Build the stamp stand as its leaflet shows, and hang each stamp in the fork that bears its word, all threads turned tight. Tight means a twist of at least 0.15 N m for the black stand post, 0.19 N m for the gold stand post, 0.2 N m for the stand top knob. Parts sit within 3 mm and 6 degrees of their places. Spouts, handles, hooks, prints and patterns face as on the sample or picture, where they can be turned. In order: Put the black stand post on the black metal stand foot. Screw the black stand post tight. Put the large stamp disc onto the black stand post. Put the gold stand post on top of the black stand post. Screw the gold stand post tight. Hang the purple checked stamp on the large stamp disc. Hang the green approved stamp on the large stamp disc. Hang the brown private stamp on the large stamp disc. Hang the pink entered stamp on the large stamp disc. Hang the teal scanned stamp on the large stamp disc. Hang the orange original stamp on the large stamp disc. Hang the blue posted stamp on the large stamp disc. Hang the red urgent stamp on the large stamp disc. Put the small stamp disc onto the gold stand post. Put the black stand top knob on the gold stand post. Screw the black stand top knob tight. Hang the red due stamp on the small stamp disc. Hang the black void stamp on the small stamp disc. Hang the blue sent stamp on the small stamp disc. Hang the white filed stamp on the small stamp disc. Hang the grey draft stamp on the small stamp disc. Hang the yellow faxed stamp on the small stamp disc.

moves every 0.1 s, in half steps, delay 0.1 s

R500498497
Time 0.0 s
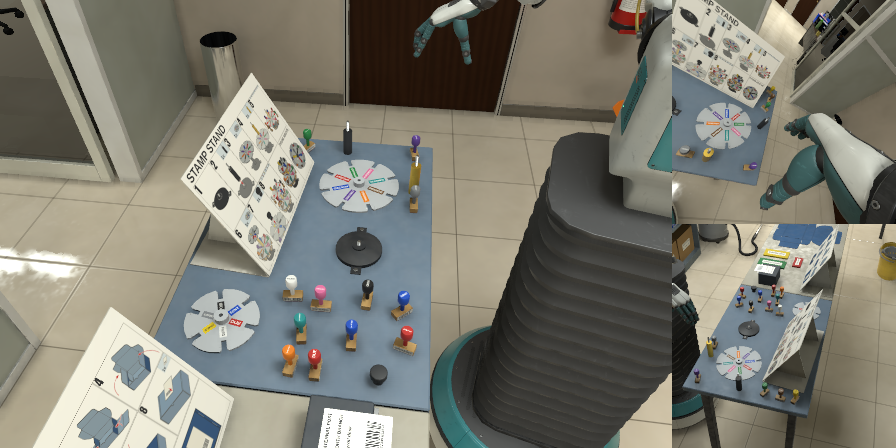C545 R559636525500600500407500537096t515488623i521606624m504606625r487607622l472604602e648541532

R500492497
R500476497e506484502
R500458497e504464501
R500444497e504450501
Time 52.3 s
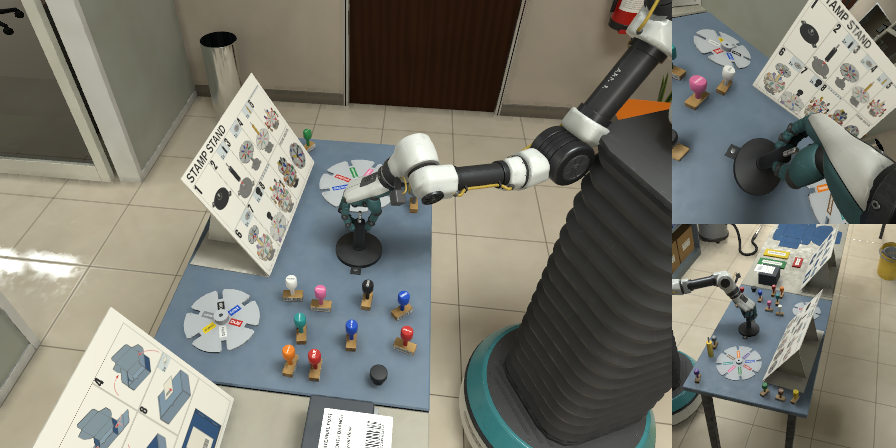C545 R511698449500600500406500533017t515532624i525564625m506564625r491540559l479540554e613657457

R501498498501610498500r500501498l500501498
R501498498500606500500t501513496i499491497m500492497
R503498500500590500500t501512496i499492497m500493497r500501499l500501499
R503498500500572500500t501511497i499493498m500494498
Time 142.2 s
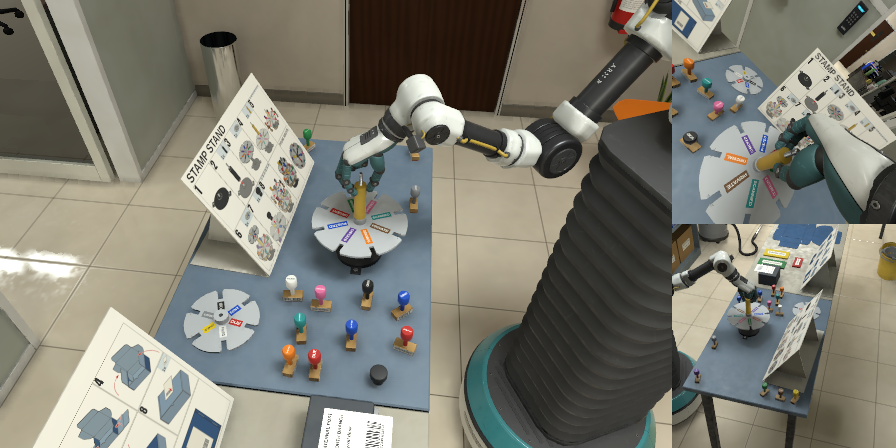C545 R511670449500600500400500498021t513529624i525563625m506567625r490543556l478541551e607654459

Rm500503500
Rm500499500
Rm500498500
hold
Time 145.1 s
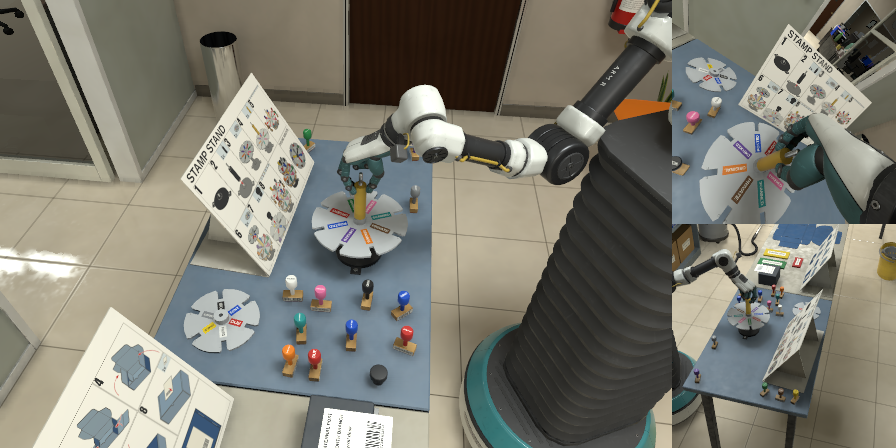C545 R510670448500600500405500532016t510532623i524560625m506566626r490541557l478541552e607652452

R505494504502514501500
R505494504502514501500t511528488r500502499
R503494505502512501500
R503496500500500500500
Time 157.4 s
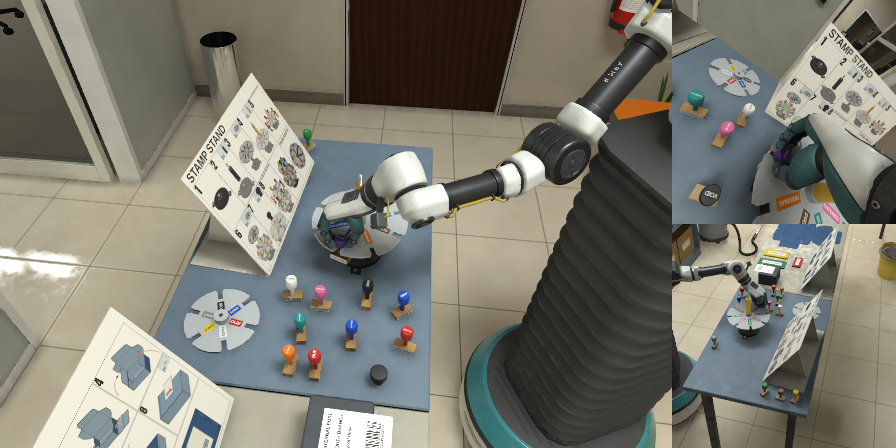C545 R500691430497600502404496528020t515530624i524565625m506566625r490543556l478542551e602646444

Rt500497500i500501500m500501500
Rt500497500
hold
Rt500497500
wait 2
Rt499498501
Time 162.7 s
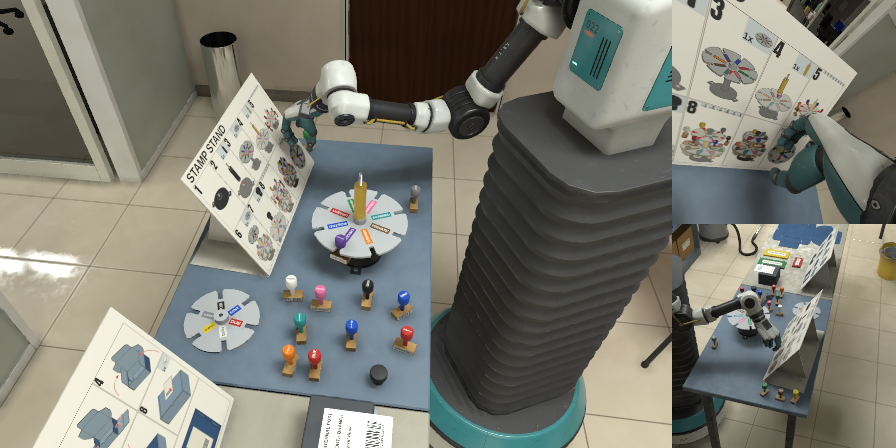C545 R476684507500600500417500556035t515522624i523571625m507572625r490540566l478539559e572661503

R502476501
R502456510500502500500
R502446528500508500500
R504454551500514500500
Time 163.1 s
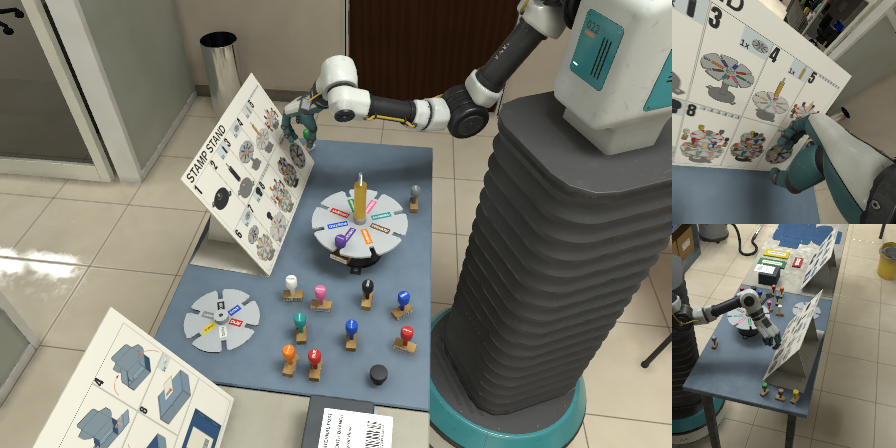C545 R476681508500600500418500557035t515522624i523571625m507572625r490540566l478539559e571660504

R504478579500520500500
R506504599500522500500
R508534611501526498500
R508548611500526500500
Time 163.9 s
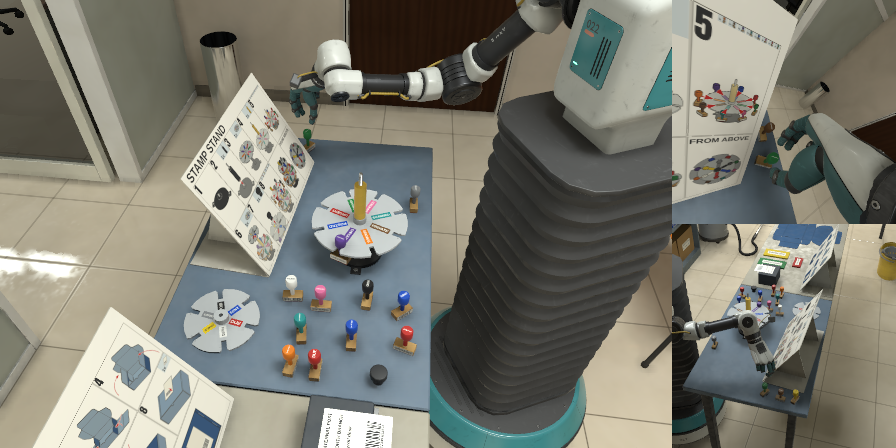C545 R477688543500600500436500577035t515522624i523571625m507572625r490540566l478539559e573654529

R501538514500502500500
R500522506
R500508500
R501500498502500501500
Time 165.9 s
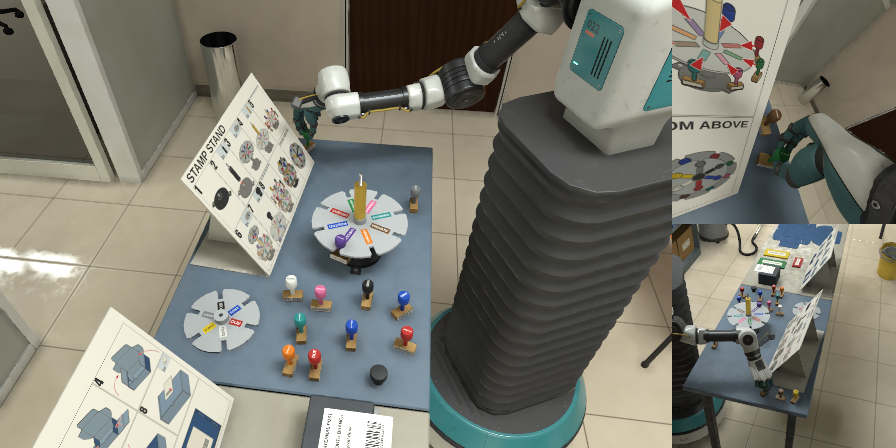C545 R477705548500600500438500578015t515533624i524563625m506563624r490540561l479540556e574655526

R501488498500498500500t503530486i498484494m499485493l500500498
R504468495500494500500r500501497l500501498
R506444487500480500500l500501498
R510426472500460500500l500501498
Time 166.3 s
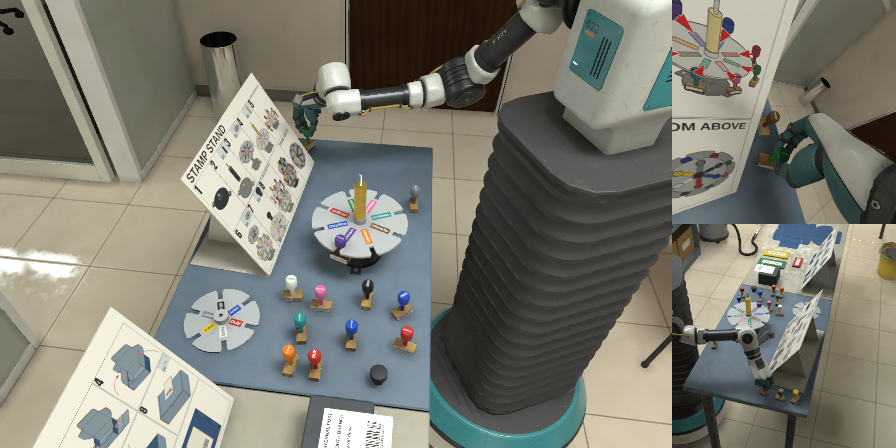C545 R477701547500600500435500576014t515534623i525563625m505563624r490541558l478541553e575655528

R516424459500442500500r500501499l500501498
R521430450500428500500
R525442442500422500500
R524450437500420500500t503528487r499501499
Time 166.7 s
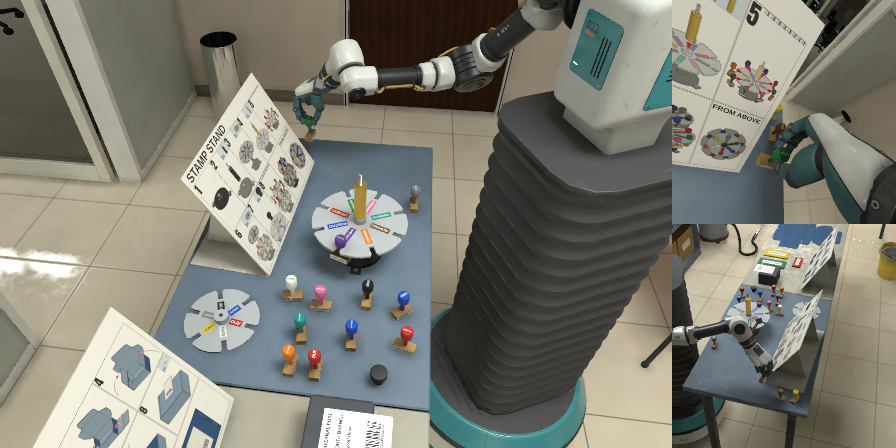C545 R480688540500600500410499544014t515534623i525563625m505563624r490542557l478542551e581652539

R525460430500420500500
R525470424498422499500
R527480418498422499500
R529486415498422499500
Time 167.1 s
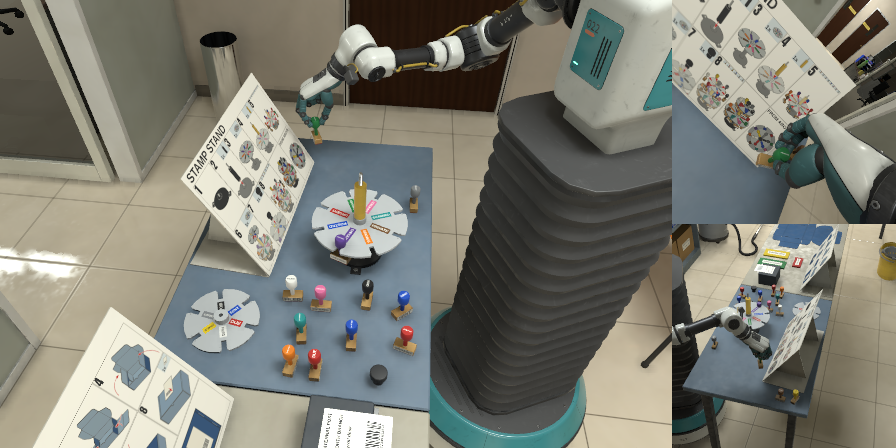C545 R485681526500600501400500492014t515534623i525563625m505563624r490542556l478542551e586644551

R532494415500422500500t503527488r500501500
R531498416499422502500
R531504416497420500500
R530508418498420499500
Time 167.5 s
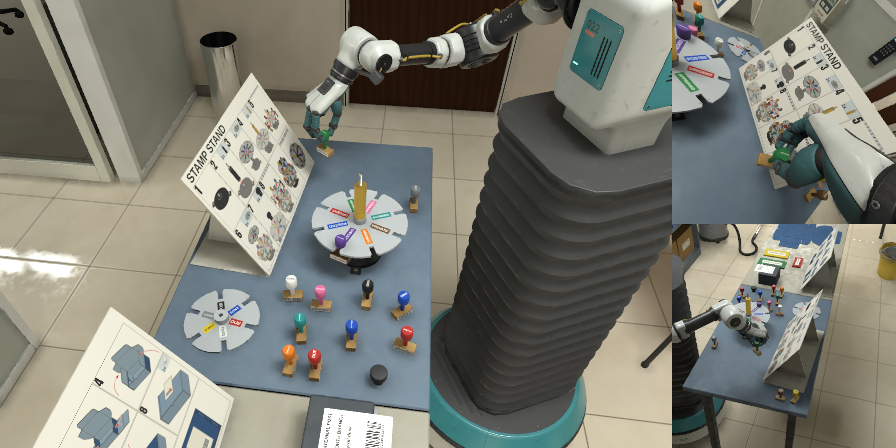C545 R491680510499600501418500442014t515534623i525563625m505563624r490543556l478542551e585643551

R530512418498420499500
R530514418500420500500
R527516421500424500500
R525516427500432500500
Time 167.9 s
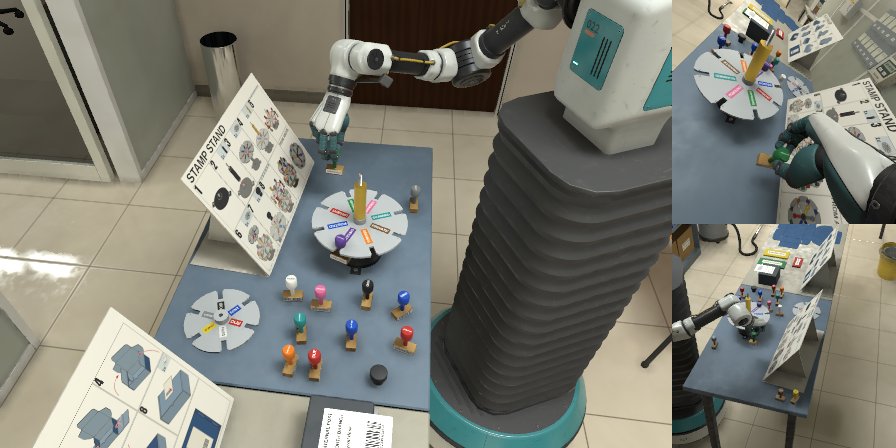C545 R497683494500600500460500408014t515534623i525563625m505563624r490543556l478542551e580650541

R522516433498444499500
R519514443498456499500
R515510458500470500500
R510506472500484500500
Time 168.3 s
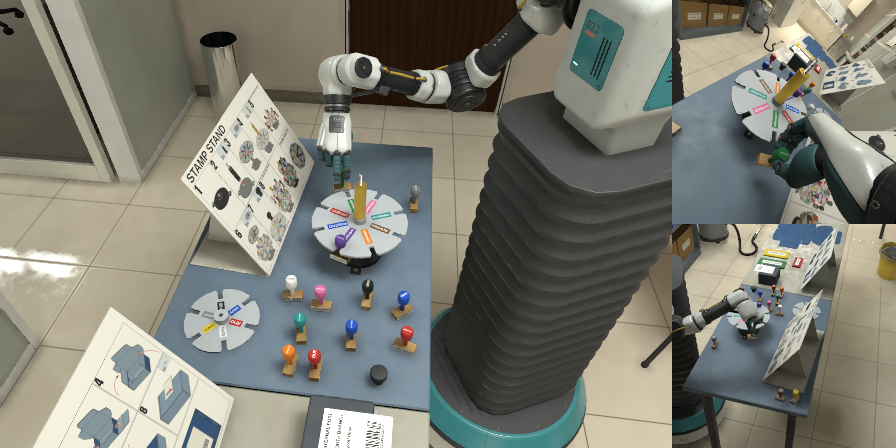C545 R501687482500600500496500400014t515534623i525563625m505563624r490543556l478542551e574656524

R507502485
R504500493
hold
hold
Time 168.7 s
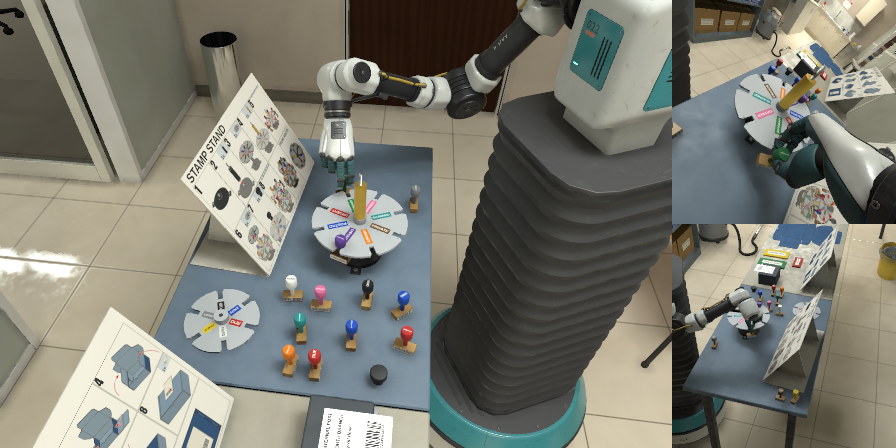C545 R502688479500600500500500400014t515534623i525563625m505563624r490543556l478542551e574658519

hold
Ri496484494
hold
hold
R501498498
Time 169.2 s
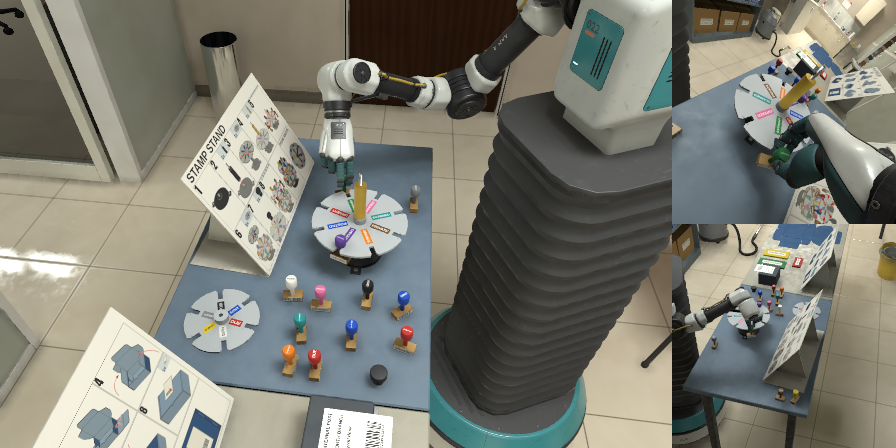C545 R502688479500600500500500400014t515534623i524563625m505563624r490543556l478542551e574658519

Rt503528487i497482493m501485493
hold
hold
R504496493498498499500
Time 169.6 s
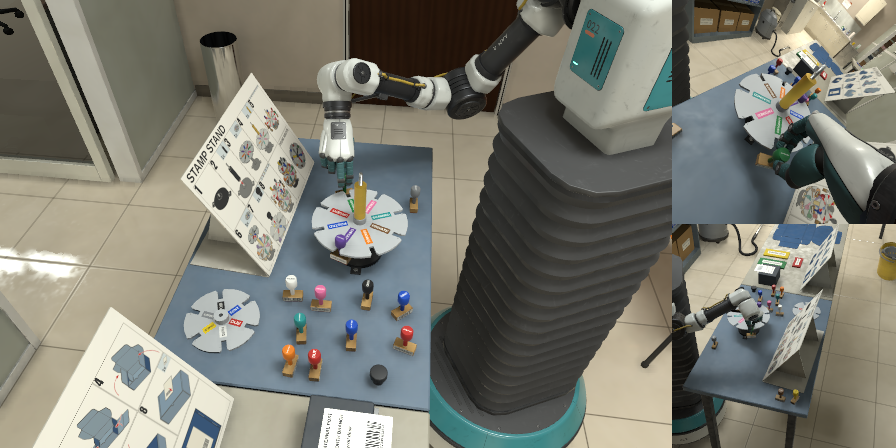C545 R502688479500600500500500400014t515533623i523563625m506563625r490543556l478542551e574658519

R506496487496498499500
R508496478496498499500
R509496474
R507498472498500499500
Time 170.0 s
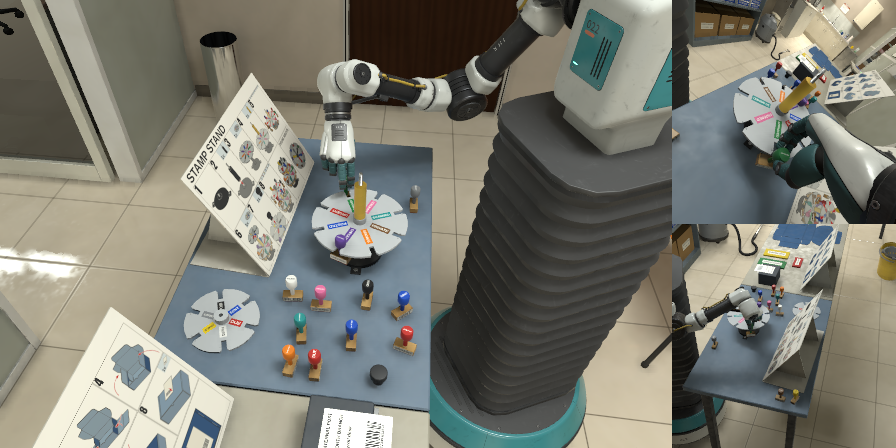C545 R503688476501600497501497400014t515533623i523563625m506563625r490543556l478542551e574658518

R508500475
R507502480
R507504485
R504506493
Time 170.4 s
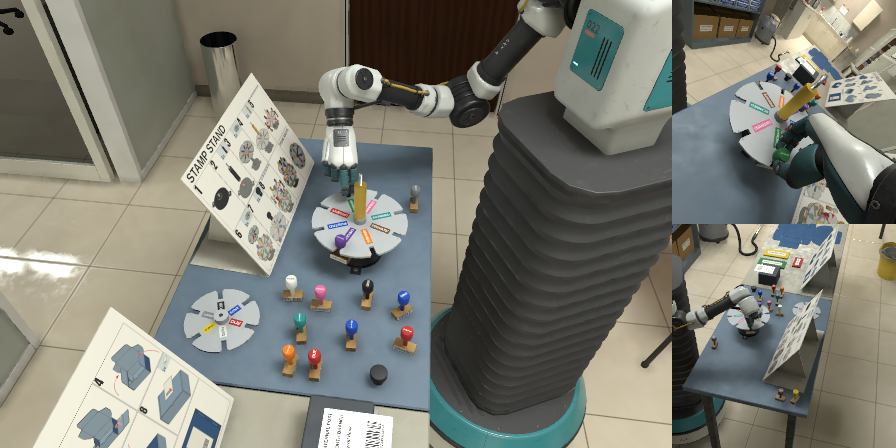C545 R504689472502600497501497400014t515533623i523563625m506563625r490543556l478542551e575660513

R502508494
R503508497
R501506498t502522491i498487495m500489495
Rt500508498i499495499m500496499
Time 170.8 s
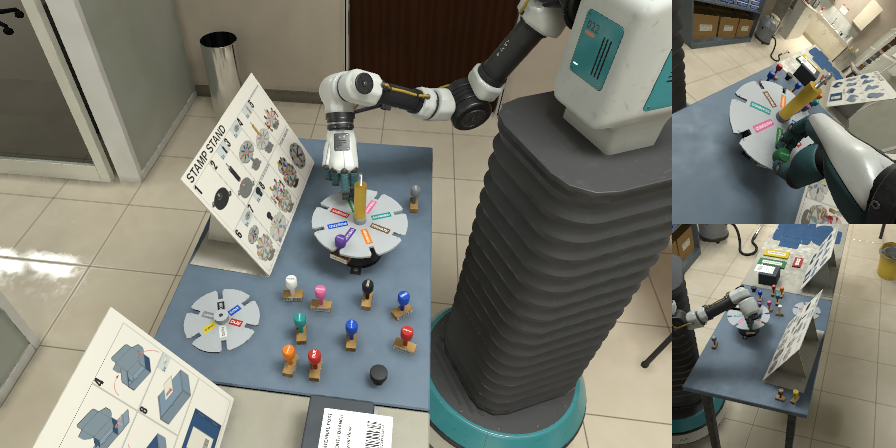C545 R504691471502600497501497400014t515533623i523563625m506563625r490543556l478542551e575660512

Rt500499500i500501500m500501500
Rt500497500i500503500m500503500
Rt500496500i500505500m500505500
R501500498i500503500m500503500
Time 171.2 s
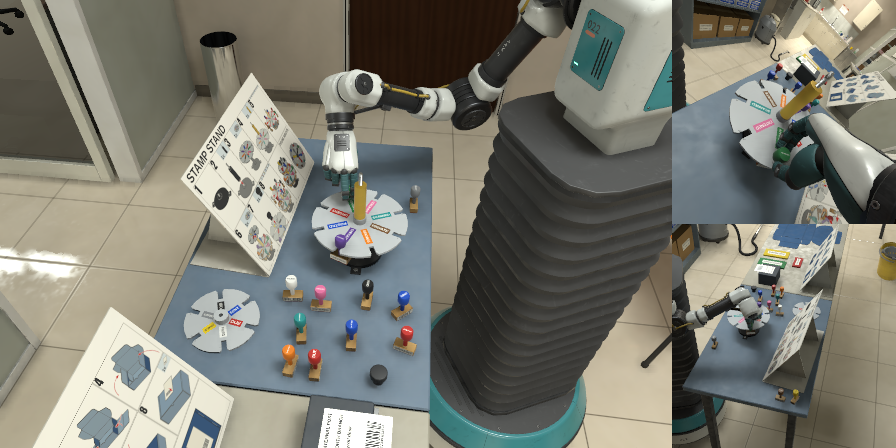C545 R504691471502600497501497400020t515531624i523566625m506566625r490543556l478542551e575660512

hold
Rt500497500r500498503l500498503
Rt500497500r500497504l500499503
Rr500498507l501498505
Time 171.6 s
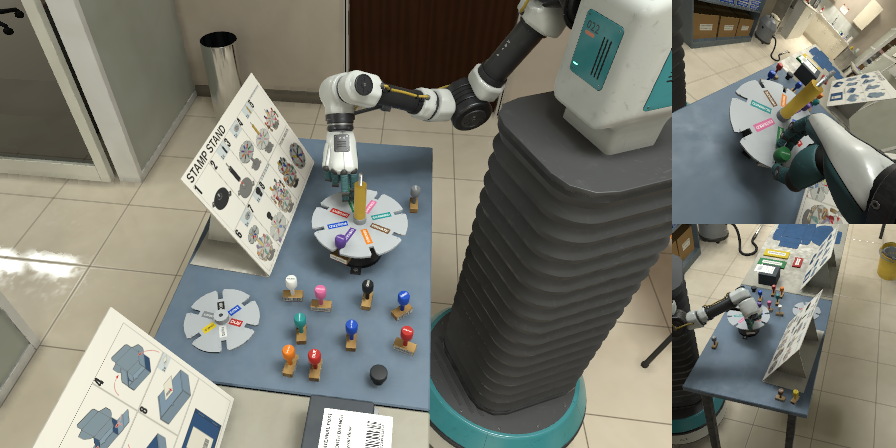C545 R504691471502600497501497400026t515527624i524568625m506568625r490542558l478541552e576661512

Rt500498501l501499503
Rr500500504
Ri500501500l500500502
Rr500500502
R503486500502500501500t500497500i500503501m500503501l500500502
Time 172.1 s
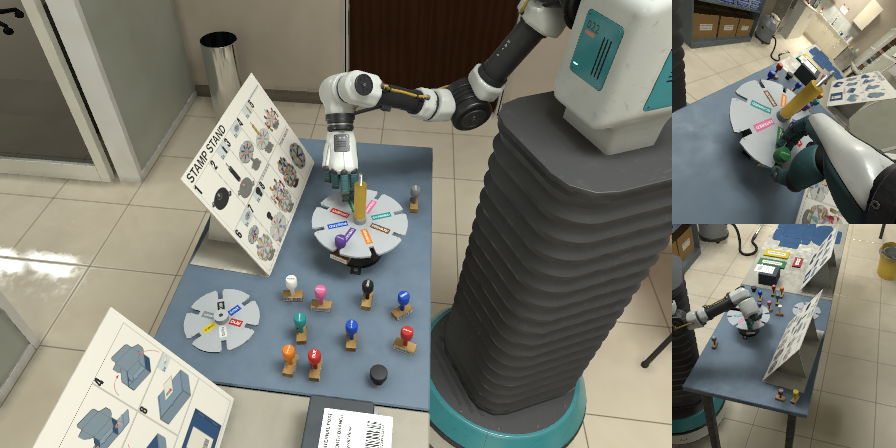C545 R504691471502600497501497400028t515525624i524568625m506568625r490540564l478540557e576661512

R503470500506500502500r500500501
R497448510507508504500i500502500m500503500l501500501
R484430528503524503500
R471424557502538501500l500500501
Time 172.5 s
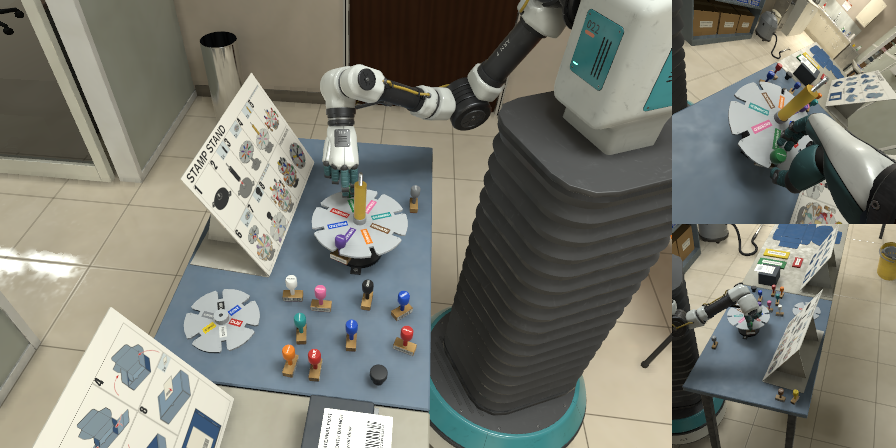C545 R504686472500600500499500400034t515522625i524571626m506571626r490540566l478540558e575660512

R460432579500550500500
R454448592500554500500
R452462601500556500500
R451474605500554500500
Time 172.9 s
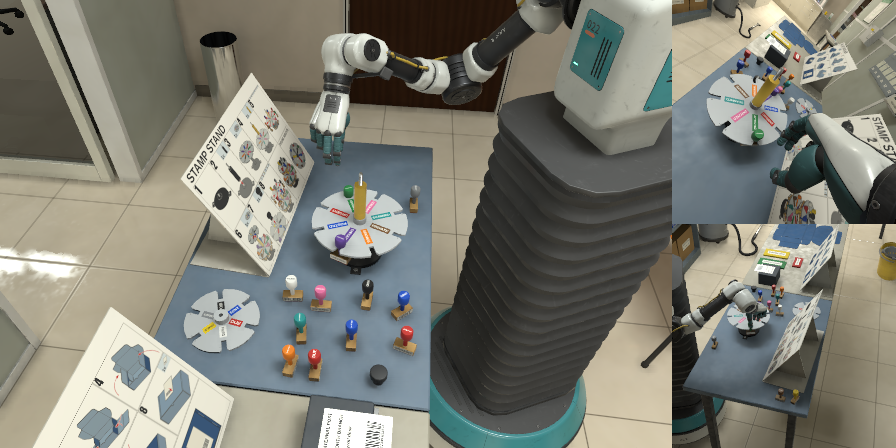C545 R497674486500600500469500405035t515522624i524571625m506572625r490540566l478540559e573652531

R450484607500554500500
R451492608500554500500
R453498609499552502500
R456506612502552501500
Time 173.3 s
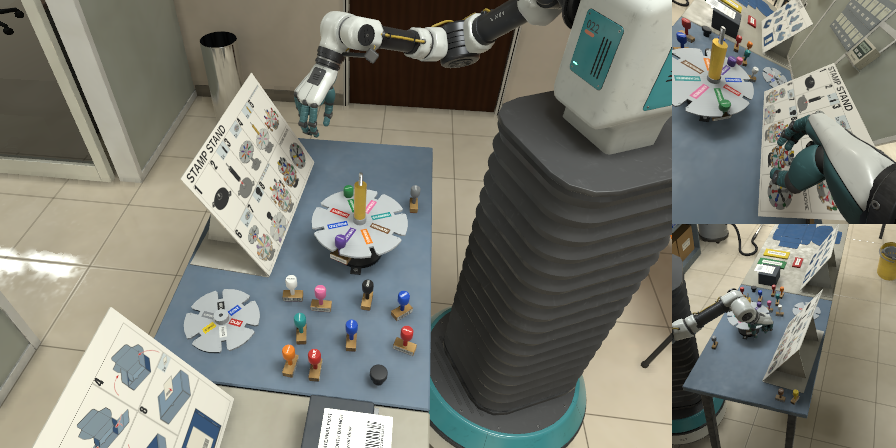C545 R487670508501600500436500423035t515522624i524571625m506572625r490540566l478540559e574639550

R460514613502550501500
R461524608502550501500
R461534608502548501500
R455546601502546501500
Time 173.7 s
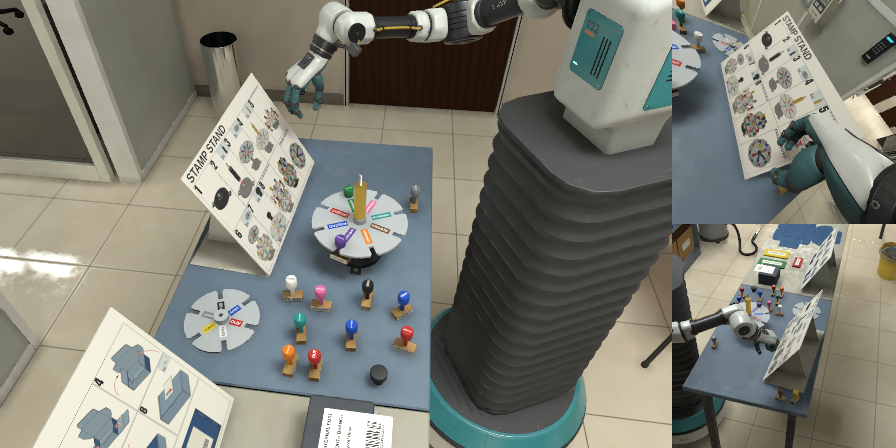C545 R478673530500600500414500450035t515522624i524571625m506572625r490540566l478540559e577631558

R447556588502540501500
R442564569500532500500
R443566549500524500500
R451562527503514500500
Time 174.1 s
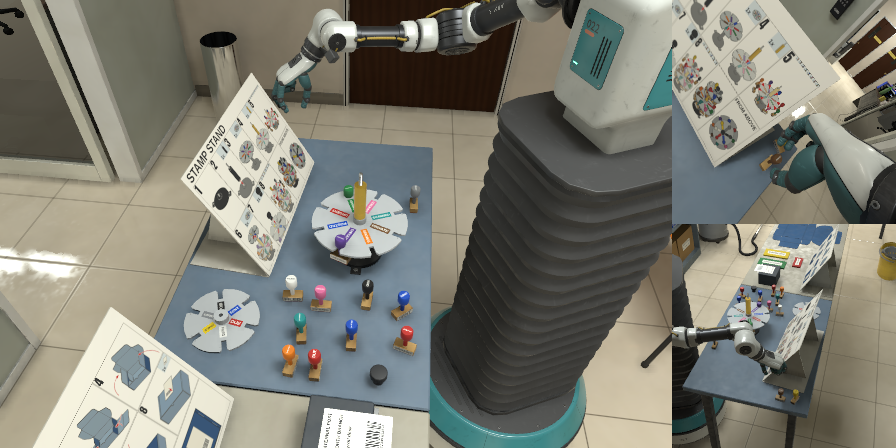C545 R468684549500600499403500476035t515522624i524571625m506572625r490540566l478540559e571636551

R463554513503508500500
R479540503
R491526498502502501500
R500512497
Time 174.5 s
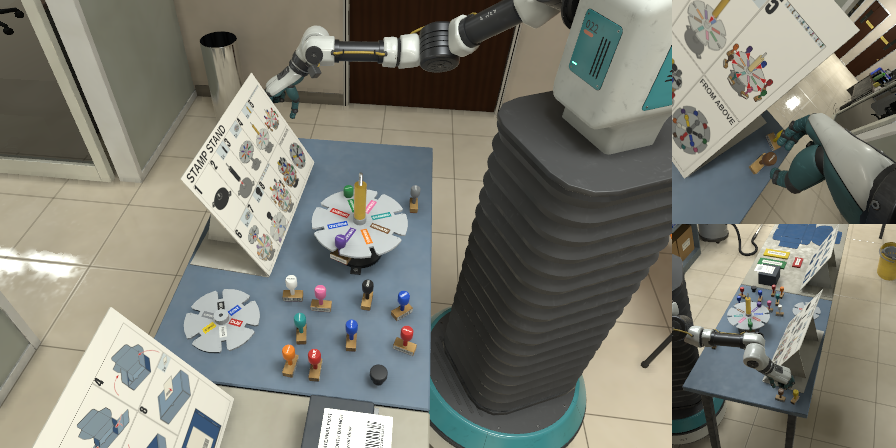C545 R460695554501600499401501483035t515522624i524571625m506572625r490540566l478540559e560639539

R502502494
hold
hold
hold
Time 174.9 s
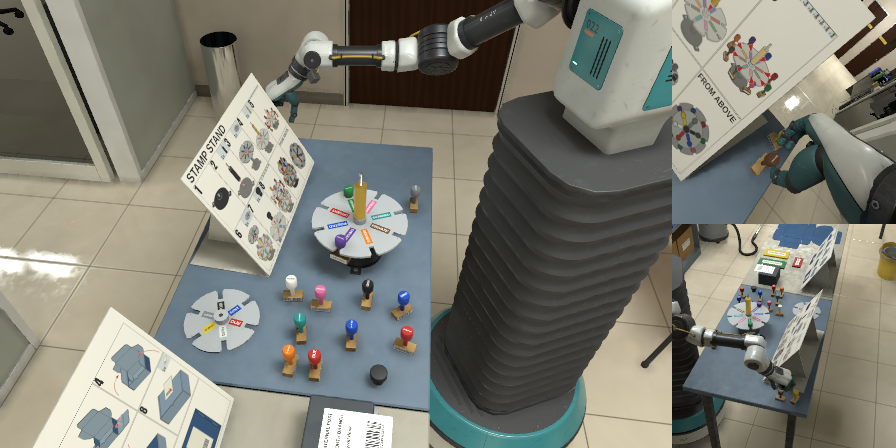C545 R459697554500600500401500484035t515522624i524571625m506572625r490540566l478540559e560639538

hold
hold
hold
R504494498
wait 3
R504506498
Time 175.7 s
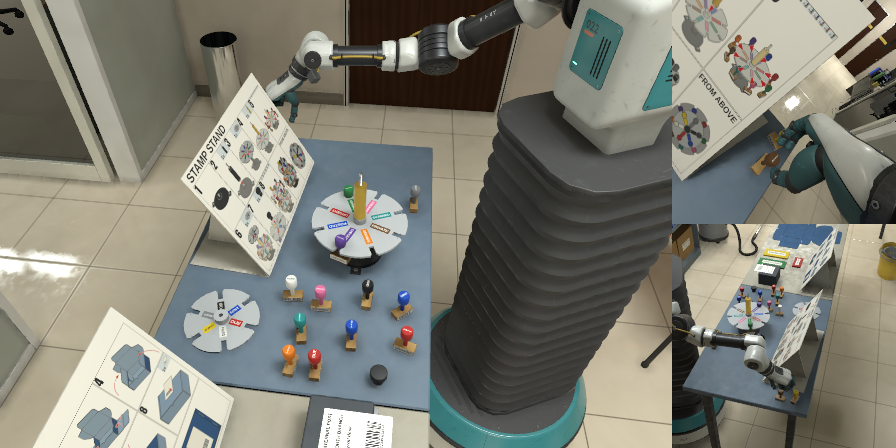C545 R460697554500600500401500484035t515522624i524571625m506572625r490540566l478540559e560639538

R504516498
R503524497500502500500
R503524497t500507500i500495500m500494500
R503520497t501504500i500498500m500498500
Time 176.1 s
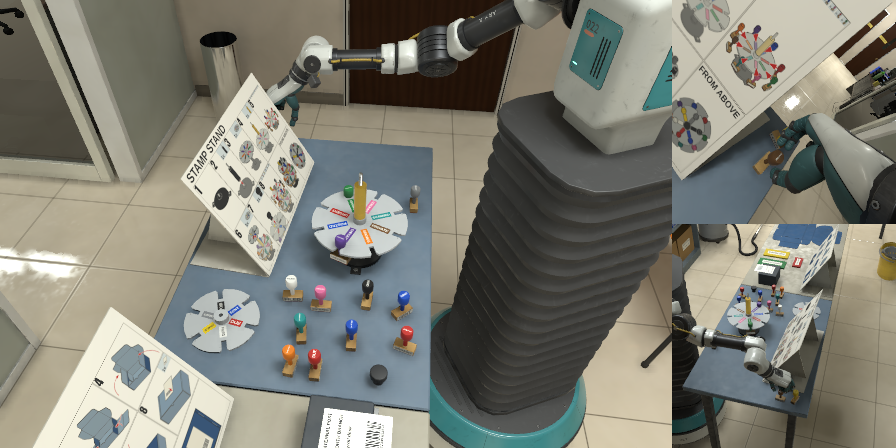C545 R460701554500600500401500485034t515522624i524571625m506572625r490540566l478540559e559640537

R504514498t501515497i499494499m500494498r500500498l501500499
R503506500t500505500i500495500m500495500r500500501l501499500
R503502500i500496500r500500501
Rt500501500i501500500m500500501r500500501
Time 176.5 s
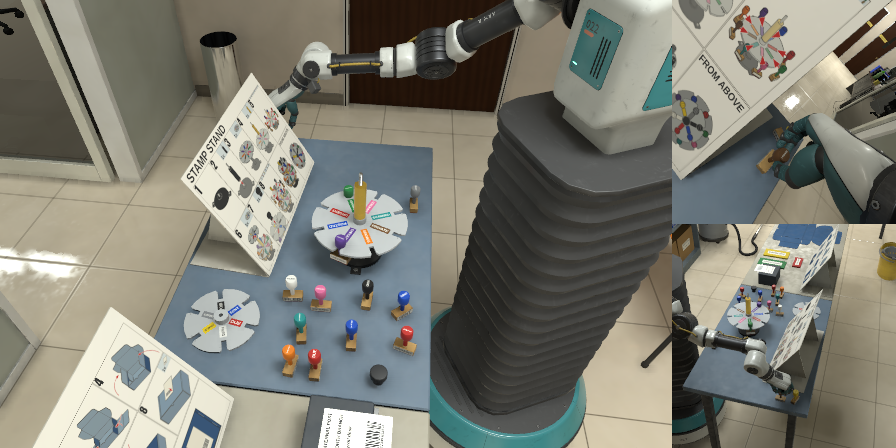C545 R460704554500600500401500485019t515531624i523565625m506565625r490540566l479539559e558640535

Rt502516494i499495498m500495497r500501498l500501498
Rt503528488i498489496m499489494r500500497l500500497
Rt504530486i498486495m499486493r500500497l501500497
Ri498483495m499485494r500500497l501500498
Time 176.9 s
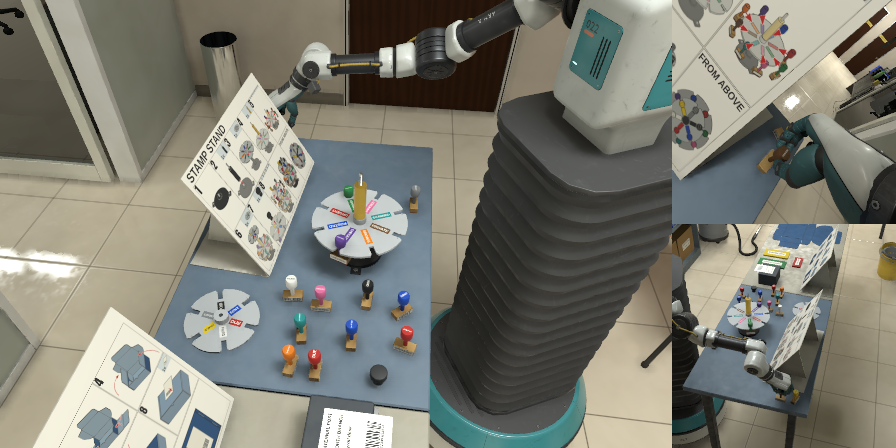C545 R460705554500600500401500485015t516535623i523565625m506565624r490540564l479539557e558640535

R504486498r500500497l501501498
R504468498500498500500r500500497l500500498
R508444496500490500500i497483494r500500497l500500498
R515422497500476500500
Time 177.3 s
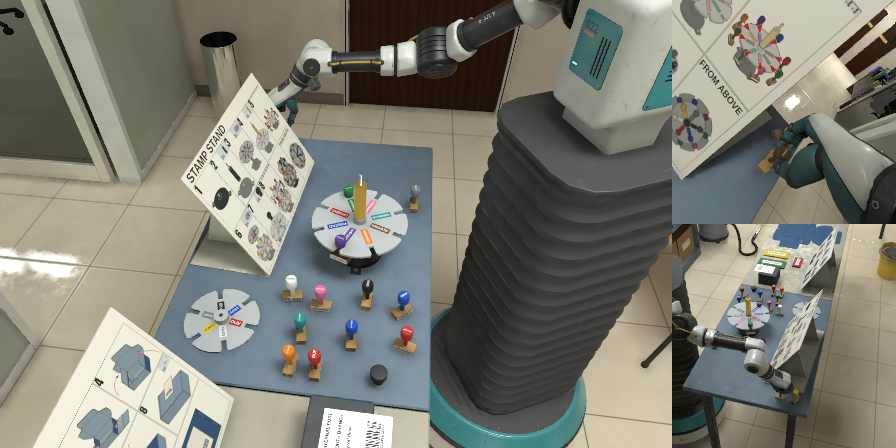C545 R460701554500600500401500484014t516535623i524565625m505564624r490540560l479540554e559640536

R527408496500458500500r500501497l500501498
R535400498500444500500
R540402499499434502500
R544406503499430502500t502527488r500501499l500501499
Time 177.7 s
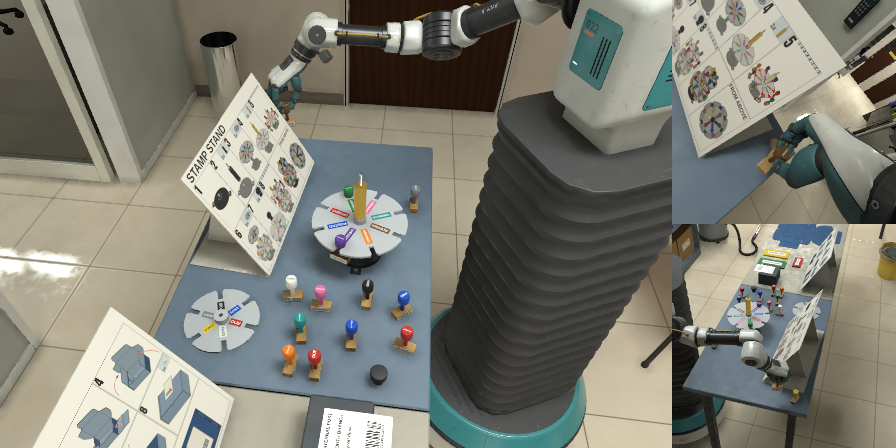C545 R465684554500600501410500455014t516535623i523565625m505564624r490541557l479540552e563634546

R544418503498432499500
R543428502498438499500
R537442500498450499500r499501499l500501499
R531456500500462500500
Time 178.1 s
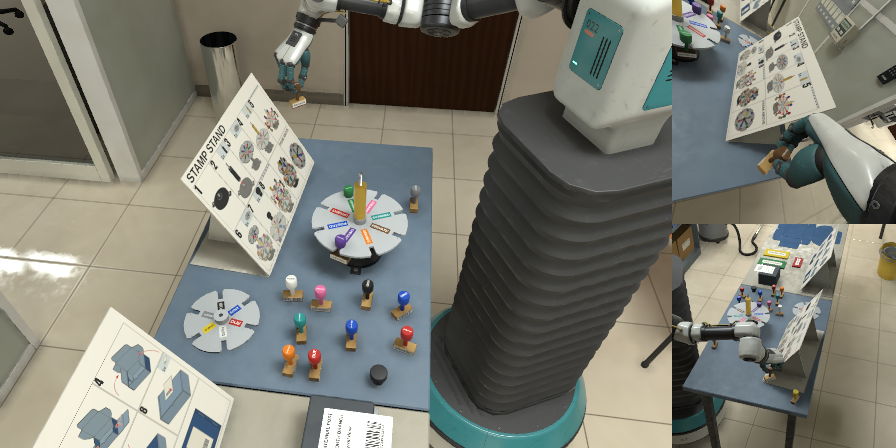C545 R473670554500600500438500422014t515535623i523565625m505564624r490542557l478541551e563624555

R524468499500472500500
R517478499500482500500
R510488498498490499500
R505494497
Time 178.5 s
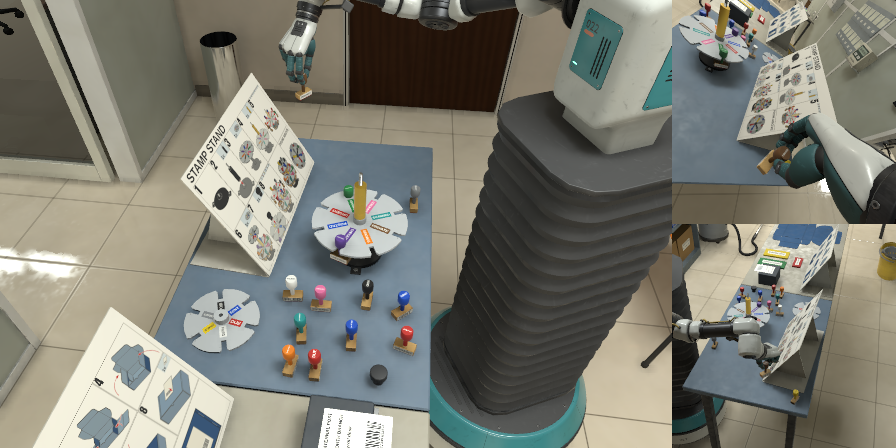C545 R476665555500600500452500412014t515535623i523565625m505564624r490542556l478542551e562620557

hold
hold
hold
B501504498
B503511494
